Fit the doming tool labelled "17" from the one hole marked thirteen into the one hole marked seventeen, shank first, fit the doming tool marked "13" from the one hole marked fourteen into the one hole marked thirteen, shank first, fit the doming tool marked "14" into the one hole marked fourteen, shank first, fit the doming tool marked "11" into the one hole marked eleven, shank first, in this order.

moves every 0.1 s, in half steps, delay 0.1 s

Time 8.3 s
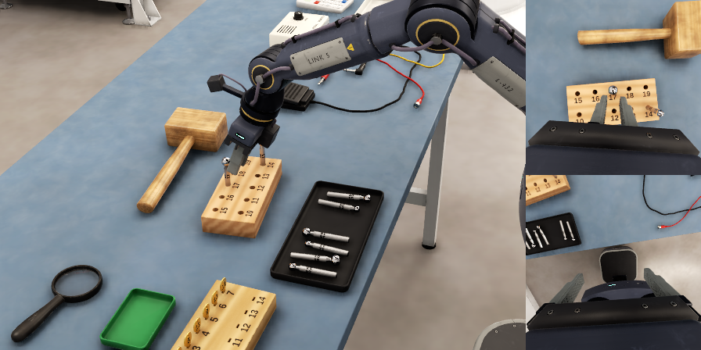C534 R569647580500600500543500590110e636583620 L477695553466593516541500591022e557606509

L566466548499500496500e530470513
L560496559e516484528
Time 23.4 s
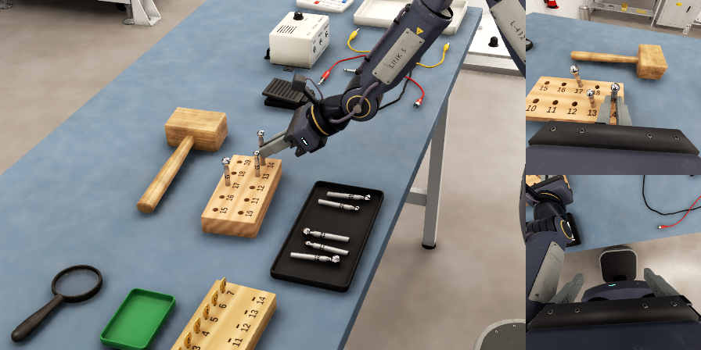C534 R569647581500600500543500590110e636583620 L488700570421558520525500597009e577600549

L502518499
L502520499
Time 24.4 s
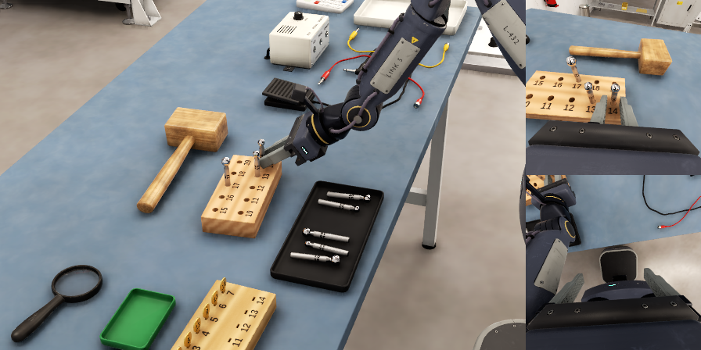C534 R569647581500600500543500590110e636583620 L488705570421558520525500597022e573603550

hold
hold
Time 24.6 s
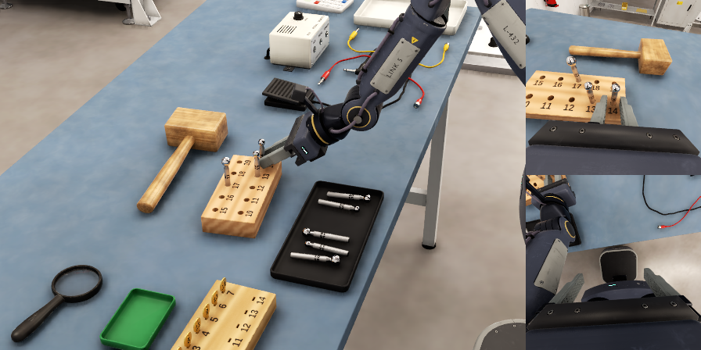C534 R569647581500600500543500590110e636583620 L488705570421558520525500597022e573603550

L519486495
L536474489499502498500
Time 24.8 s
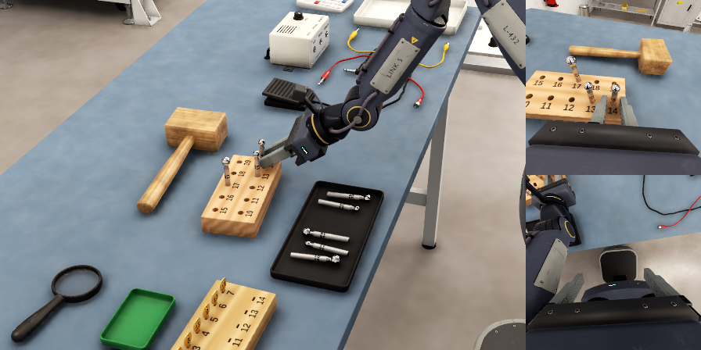C534 R569647581500600500543500590110e636583620 L488705570421558520525500597022e574602549

L541470479495502485500
L539474471490502472500
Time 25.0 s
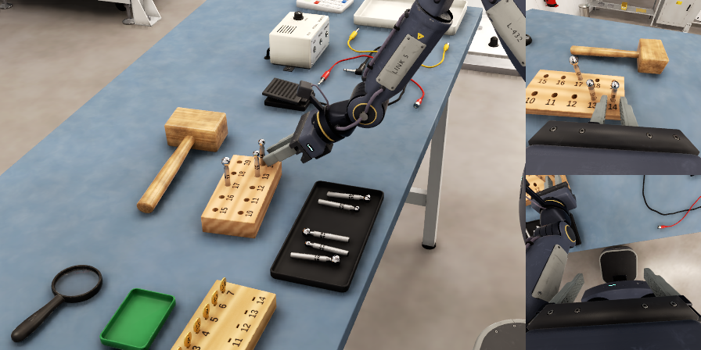C534 R569647581500600500543500590110e636583620 L493702568422560520526500597022e578597546

L534478464487502464500
L529482456487502464500
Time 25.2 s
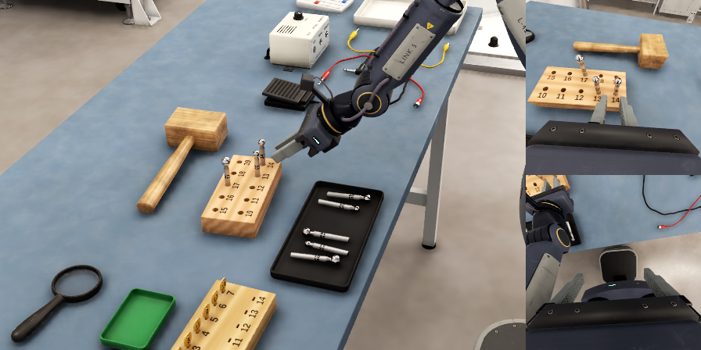C534 R569647581500600500543500590110e636583620 L497699565430569518526501596022e582593542

L525486451487504464500
L523488447486504462500
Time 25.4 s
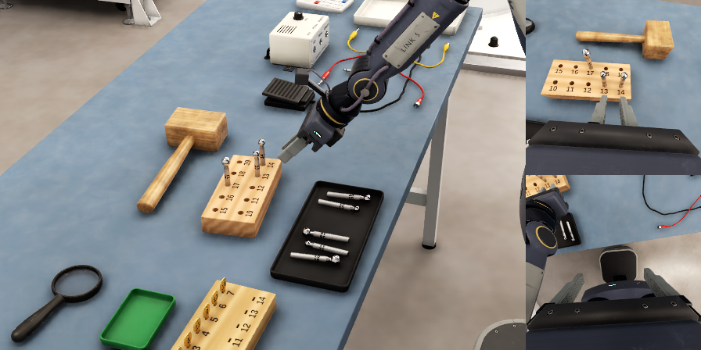C534 R569647581500600500543500590110e636583620 L500697560440579515528502596022e583590537

L522490448487502464500
L520492448487502464500
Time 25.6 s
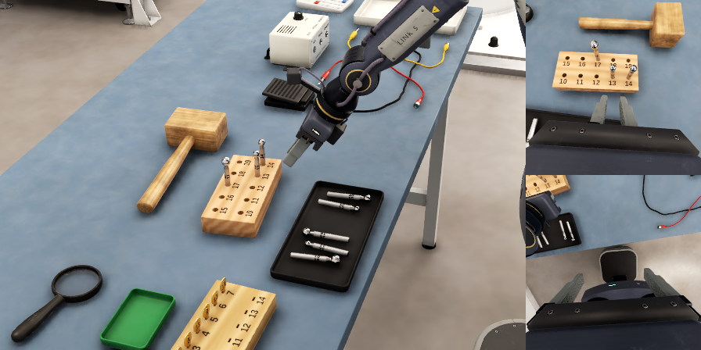C534 R569647580500600500543500590110e636583620 L502696556449585513529503596022e583589535

L518494449489502464500
L517496447487502464500
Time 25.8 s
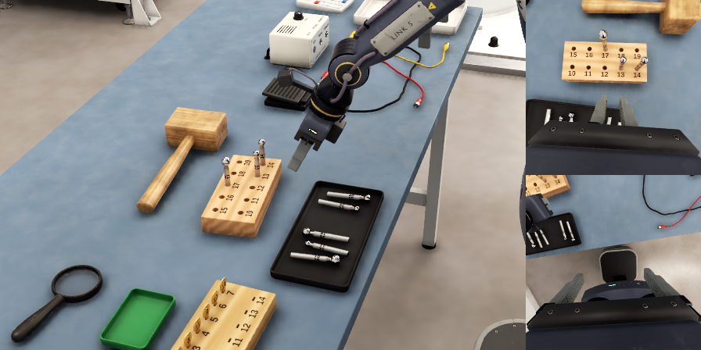C534 R569647581500600500543500590110e636583620 L504696550462592509530503595022e583588533

L517498447487504464500
L517498447487504464500
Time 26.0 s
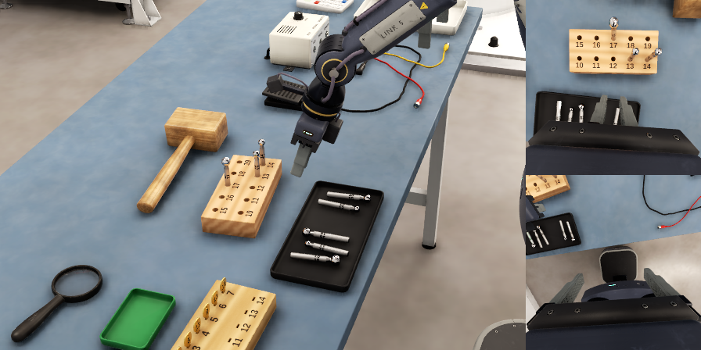C534 R569647580500600500543500590110e636583620 L506695543478597504532503595022e579590530

L516500445487502464500
L517502447487502464500
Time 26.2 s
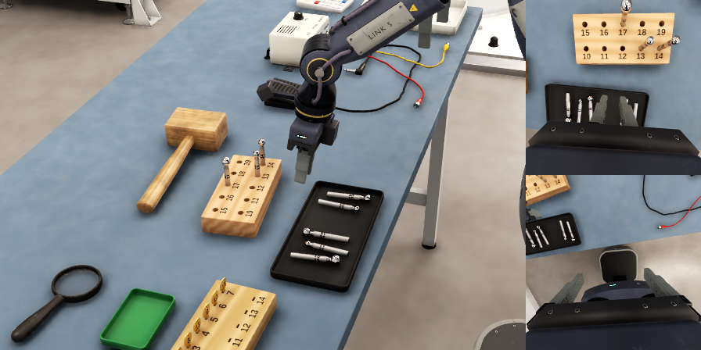C534 R569647580500600500543500590110e636583620 L507695538488599501534503594022e577591529

L516504445487504464500
L516506445487504464500
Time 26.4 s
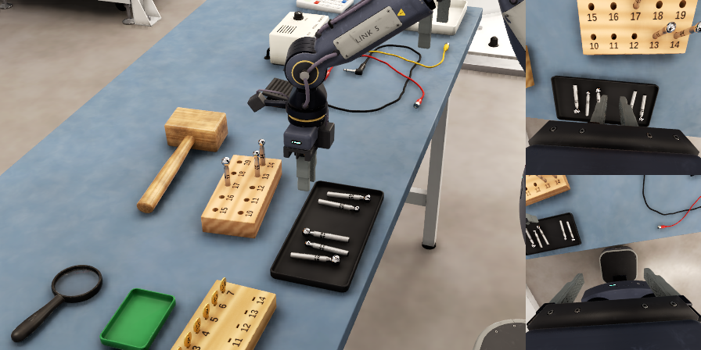C534 R569647580500600500543500590110e636583620 L509696531505600495535503594022e571595529

L515510448487502464500
L515512448486502462500
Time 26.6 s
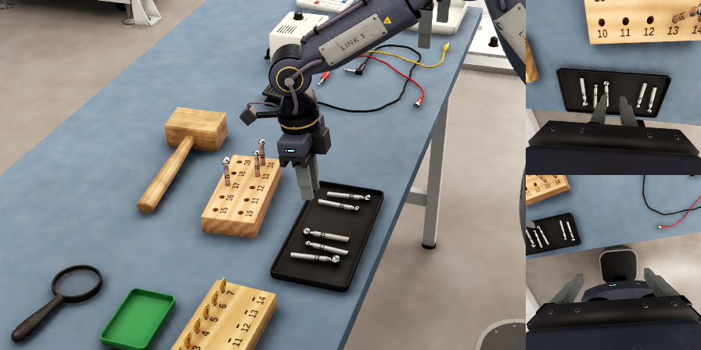C534 R569647580500600500543500590110e636583620 L511696525518598490537502593022e566600529

L516518450487504464500
L516524456488504466500
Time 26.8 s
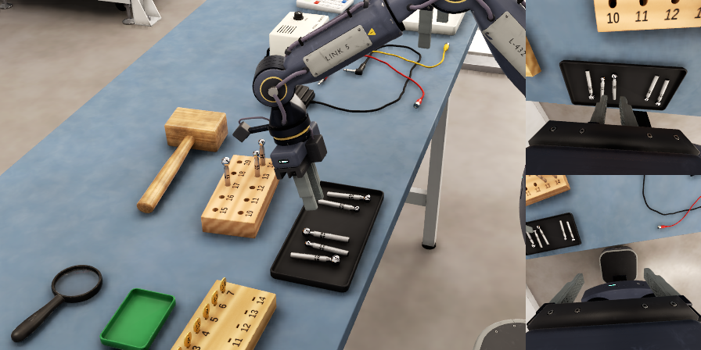C534 R569647580500600500543500590110e636583620 L512698519532594485538502592022e560605529

L515532465488502468500
L513534476490502472500
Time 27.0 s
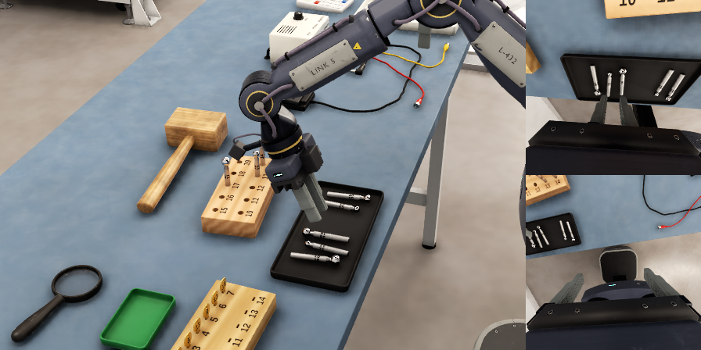C534 R569647580500600500543500590110e636583620 L513700516541590482539501592022e557609529

L510520488494502483500
hold
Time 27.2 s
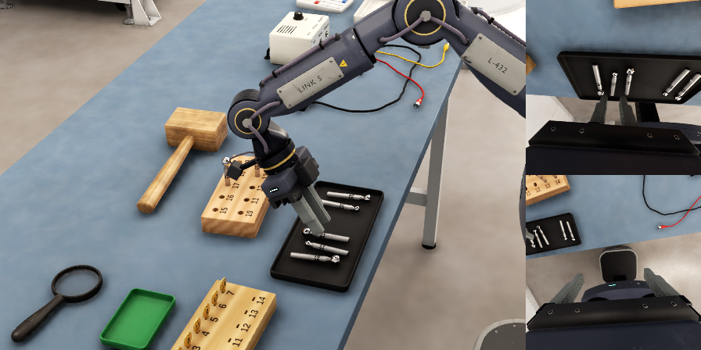C534 R569647580500600500543500590110e636583620 L514704513550584478540500592022e553616530

L503498501
hold
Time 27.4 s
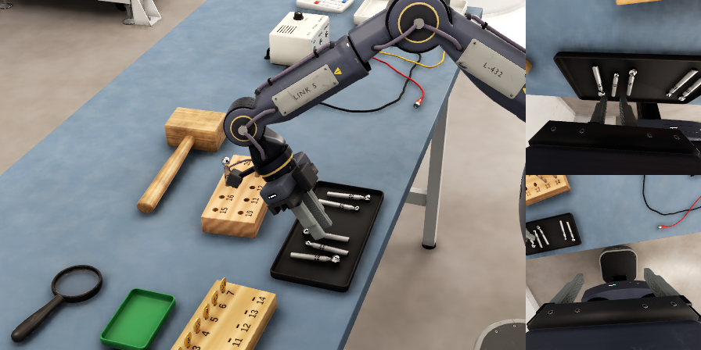C534 R569647580500600500543500590110e636583620 L515705512552582477540500592022e552617530

L503502501
L506518500
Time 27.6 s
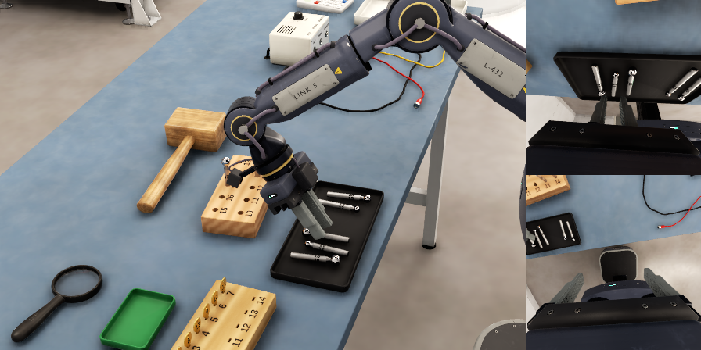C534 R569647580500600500543500590110e636583620 L515705512552582477540500592022e552617530

L510536498
L509538497
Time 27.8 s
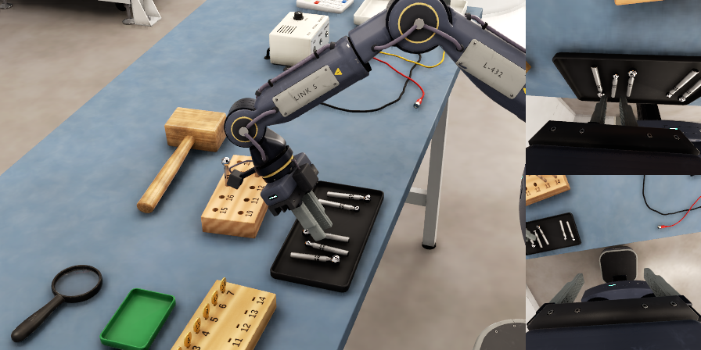C534 R569647580500600500543500590110e636583620 L515708512552582477540500592022e551619530

L508530497501500502478
L506516498
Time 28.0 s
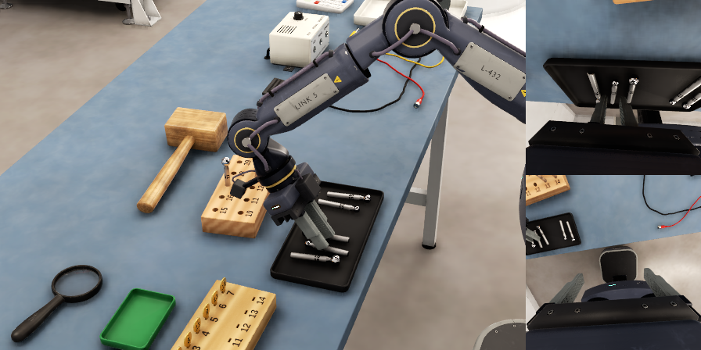C534 R569647580500600500543500590110e636583620 L516712512552582477540500592022e550620530

L504506501
L503500501
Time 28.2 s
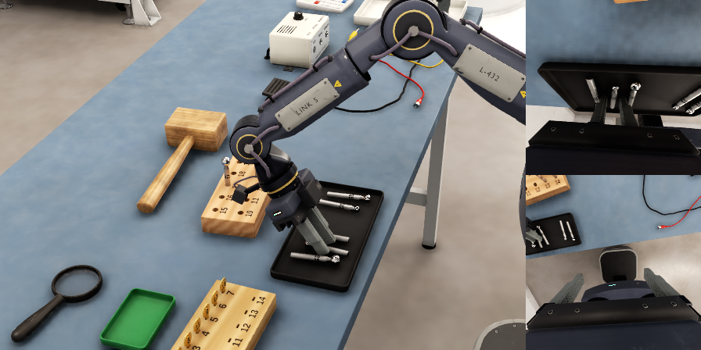C534 R569647580500600500543500590110e636583620 L516714512552582478540500592011e550620530

hold
hold
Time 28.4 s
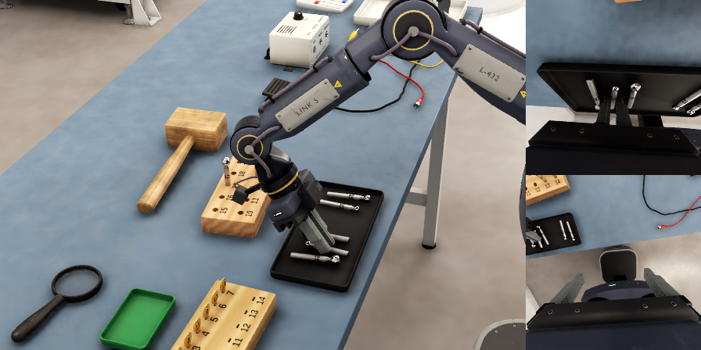C534 R569647580500600500543500590110e636583620 L516714512552582477540500592009e550620530

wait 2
L503488501
L503476501501498502500
L497464503504496516500
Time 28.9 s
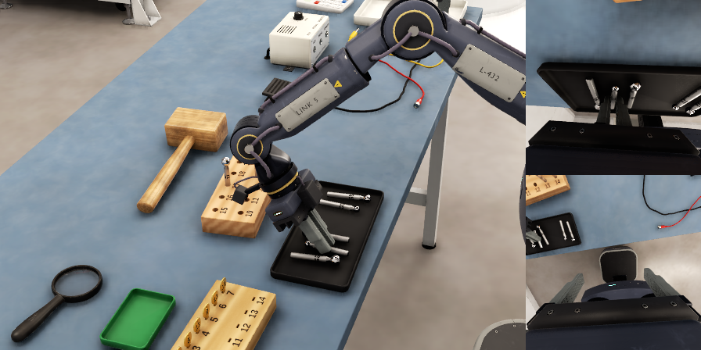C534 R569647580500600500543500590110e636583620 L516713512552583478540500592009e551619530

L489460510506494530500e540440498
L483460517509494537500
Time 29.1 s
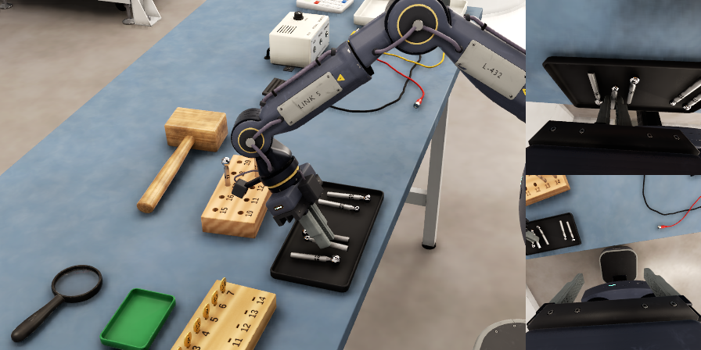C534 R569647580500600500543500590110e636583620 L515709512545587480538501592009e555612529

L480466520509494537500
L474470522509494537500
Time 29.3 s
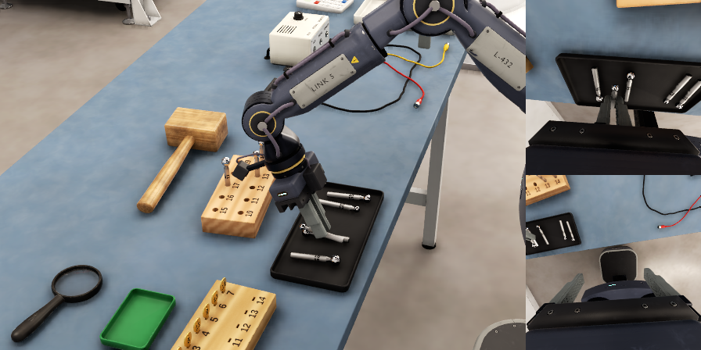C534 R569647580500600500543500590110e636583620 L514706514536592483537503593009e558608529

L473474525509494537500
L473476525508494535500
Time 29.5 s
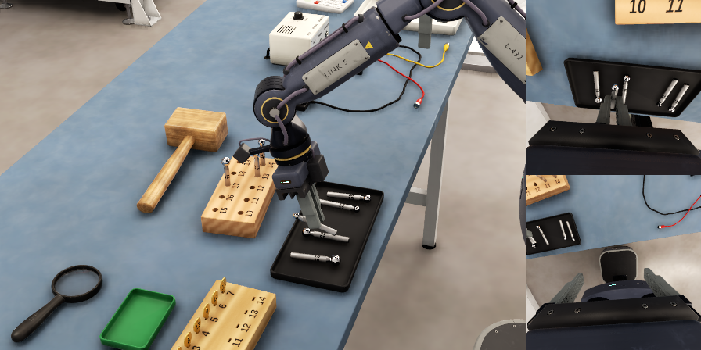C534 R569647580500600500543500590110e636583620 L511703516523596487534504594009e562603528

L471476525509494537500
L472478527509494537500
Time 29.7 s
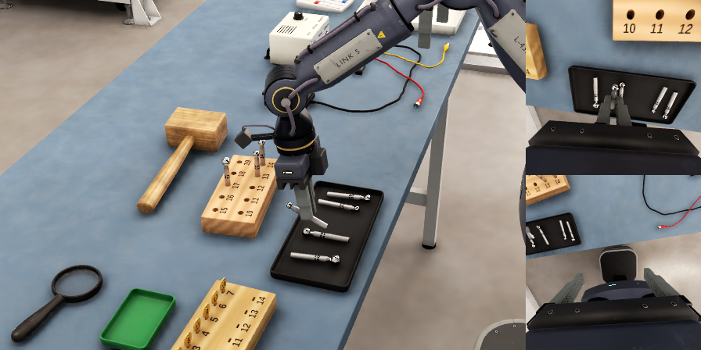C534 R569647580500600500543500590110e636583620 L507700520507599491530506595009e569596526

L470478528509494537500
L470480528509494537500
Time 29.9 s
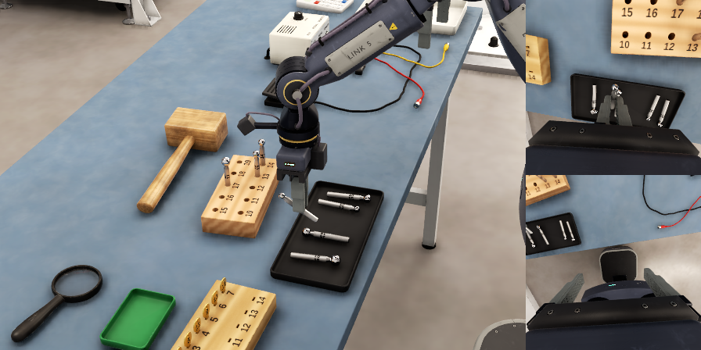C534 R569647580500600500543500590110e636583620 L503697523493600495527507596009e573593526

L470482528509494537500
L470482528509494537500
